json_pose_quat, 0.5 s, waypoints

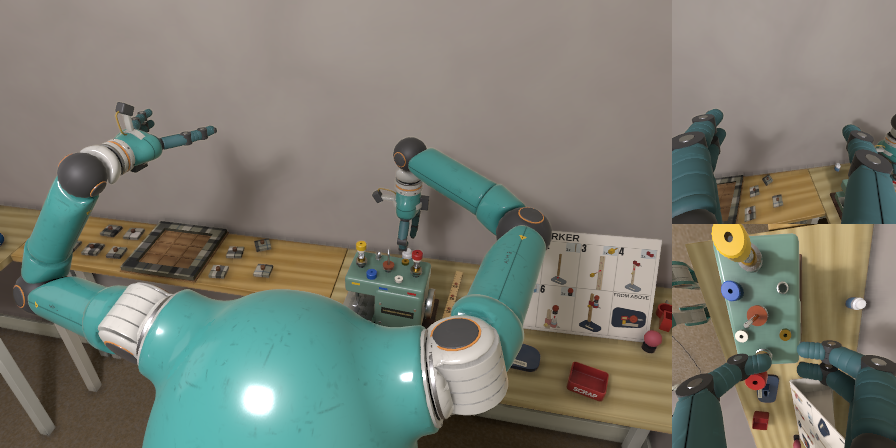R 570 -101 228, 0 -1 -100, 100 -6 0, 24, tips 0 -21 129, 12 21 130, -12 20 130. L 416 342 567, 98 -17 -7, -17 -99 -2, 126, tips 0 75 145, 12 -74 147, -12 -74 147. Base. Camera -401 -199 985, 78 22 -59, 24 -97 -4
{"right": {"position": [0.570, -0.101, 0.228], "rotation": [0.001, 0.728, 0.685, -0.004], "gripper": 0.024, "thumb": [0.000, -0.021, 0.129], "index": [0.012, 0.021, 0.130], "middle": [-0.012, 0.020, 0.130]}, "left": {"position": [0.416, 0.342, 0.567], "rotation": [0.052, 0.728, -0.068, 0.680], "gripper": 0.126, "thumb": [0.000, 0.075, 0.145], "index": [0.012, -0.074, 0.147], "middle": [-0.012, -0.074, 0.147]}, "base": [0.000, 0.000, 0.000]}

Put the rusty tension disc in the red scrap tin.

{"right": {"position": [0.543, -0.073, 0.241], "rotation": [0.001, 0.728, 0.685, -0.005], "gripper": 0.034, "thumb": [0.000, -0.026, 0.129], "index": [0.012, 0.025, 0.130], "middle": [-0.012, 0.025, 0.130]}}
